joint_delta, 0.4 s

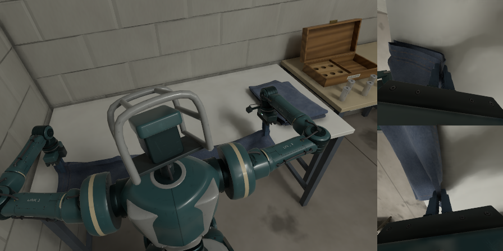R joints 86 86 -84 93 -87 103 -78, 352 -511 848, -20 2 -98, 98 -6 -20, 7. L joints 87 76 -84 93 91 -100 104, 409 461 851, -13 1 -99, 99 -5 -13, 7. Torso joints 270. Base. Camera -371 0 1673, 73 -13 -67, -24 -97 -7

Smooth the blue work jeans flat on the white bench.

R502413480389497525483499 L494408493380482494463498 T503 B500500500
